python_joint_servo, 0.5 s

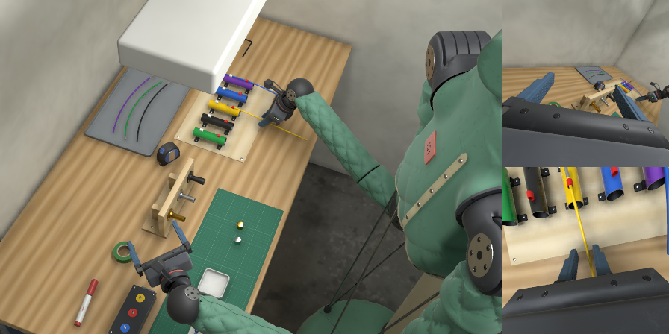R joints -7 -9 51 113 15 -77 148, 436 -604 32, 45 -15 -88, -33 -94 0, 28. L joints 7 8 -15 102 77 -52 126, 741 -12 254, 44 -89 -11, -88 -45 15, 110. Torso joints 946. Base. Camera 612 730 1597, -7 -59 -81, -100 -1 9
right.servo_j([-0.123, -0.160, 0.882, 1.966, 0.258, -1.344, 2.580])
right.gripper.move(0.028)
left.servo_j([0.131, 0.139, -0.258, 1.781, 1.351, -0.903, 2.201])
left.gripper.move(0.110)
torso.move(0.946)
base.move(0.000, 0.000, 0.000)

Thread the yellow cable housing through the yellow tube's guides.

right.servo_j([-0.123, -0.159, 0.884, 1.967, 0.259, -1.347, 2.579])
right.gripper.move(0.001)
left.servo_j([0.130, 0.140, -0.258, 1.783, 1.350, -0.903, 2.203])
